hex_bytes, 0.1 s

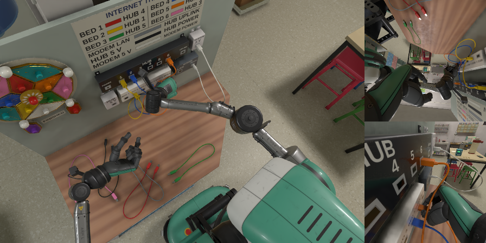R -10 871 543, -29 81 50, 84 -3 54, 0, tips 12 38 122, 15 62 126, 7 45 64, -10 43 57, -22 41 51. L -93 746 250, 39 -26 88, -62 -79 5, 17, tips 15 -25 125, 15 -69 126, 6 -44 75, -10 -40 66, -22 -39 60. Base. Camera 1099, 9 92 39, 100 -9 0

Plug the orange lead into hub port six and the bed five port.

800800800800800800F1D7FD78A81E7ED87681F8007F882B8017F48258007F4814800800800800800800D16800800800800800800800800800800800800800800800800800800
